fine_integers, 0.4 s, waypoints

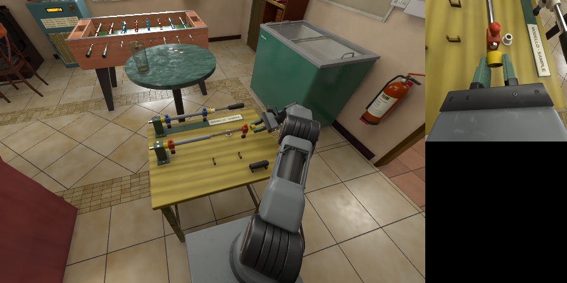R 563 -219 79, 16 87 -47, 94 1 34, 25. Camera 15 146 692, 63 -17 -75, -26 -97 0
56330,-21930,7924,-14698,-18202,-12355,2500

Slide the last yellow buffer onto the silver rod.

56318,-20455,7924,-14769,-18243,-12325,37
